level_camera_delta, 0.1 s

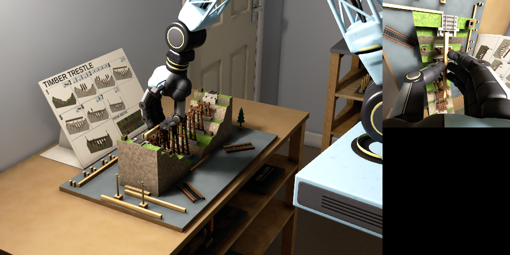R -91 636 1426, -27 95 16, -82 -31 48, 3, tips 0 -15 176, 30 11 178, 0 11 179, -30 12 178. Base. Camera 834, 0 42 91, 100 1 0

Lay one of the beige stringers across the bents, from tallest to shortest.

R500501500500500501497t500510496i500496498m500494498r500497499 B500500500
